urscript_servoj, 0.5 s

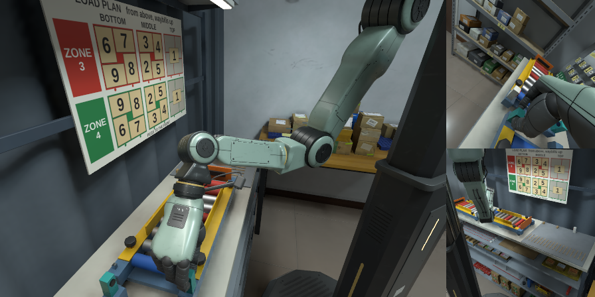R joints -92 26 80 27 -80 -46, -45 613 962, 0 0 -100, -76 65 0, 6, tips 21 37 149, 21 71 150, 8 54 76, -13 51 67. Torso joints 770. Base. Camera -343 676 1385, 83 -38 -41, -41 -91 2
servoj([-1.6058, 0.4482, 1.4001, 0.4653, -1.3995, -0.8032])
rq_move(242)
set_thumb([0.021, 0.037, 0.149])
set_index([0.021, 0.071, 0.150])
set_middle([0.008, 0.054, 0.076])
set_ring([-0.013, 0.051, 0.067])
set_torso([0.770])
set_base([0.000, 0.000, 0.0000])

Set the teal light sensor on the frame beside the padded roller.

rq_move(235)
set_thumb([0.021, 0.035, 0.149])
set_index([0.021, 0.072, 0.150])
set_middle([0.008, 0.053, 0.076])
set_ring([-0.013, 0.051, 0.068])
